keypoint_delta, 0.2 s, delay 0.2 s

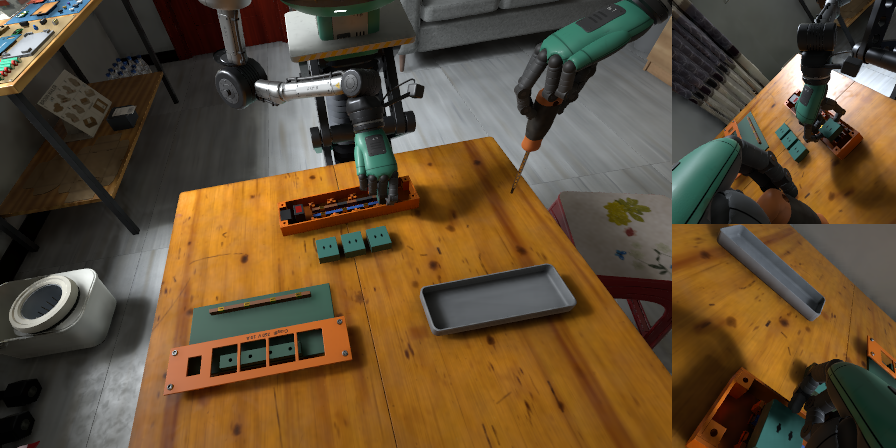R 47 527 514, 0 100 0, 18 0 -98, 24, tips 16 19 107, 17 73 107, 7 43 68, -10 41 60, -21 40 54. L 276 309 457, -3 100 -4, 100 3 1, 24, tips 14 -27 124, 23 -65 125, 6 -67 126, -10 -43 56, -21 -38 54. Base. Camera 1237, -8 77 64, 99 10 0

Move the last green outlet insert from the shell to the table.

R509472471502500485496500514t500507499i501492498m500500497r500501497l500500498 L500500500485499500515500500t503473491i498512496m499515494r500500500l501500500
